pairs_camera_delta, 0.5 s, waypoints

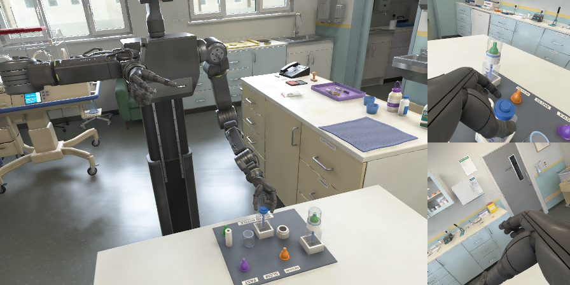R -127 -132 713, 87 40 -28, -43 36 -83, 81, tips 13 -10 103, 18 89 104, 3 90 105, -11 90 102, -24 88 86. L 176 231 1025, -20 91 -37, -95 -9 29, 27, tips 13 -12 104, 13 -66 105, 5 -37 58, -8 -34 52, -18 -33 46. Base. Camera 780, -7 -90 -44

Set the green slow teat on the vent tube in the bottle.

R: position x=+0 y=+0 z=+0 rotation rx=-0.1 ry=+0.0 rz=+0.0 | L: position x=-58 y=-32 z=+22 rotation rx=+1.5 ry=+6.6 rz=+2.2 grip=-8 thumb thumb_x=+0 thumb_y=-7 thumb_z=-1 index index_x=+0 index_y=+5 index_z=-1 middle middle_x=+0 middle_y=+0 middle_z=+3 ring ring_x=+0 ring_y=+1 ring_z=+3 little little_x=+1 little_y=+0 little_z=+4 | base forward=+0 left=+0 turn_left=+0.0
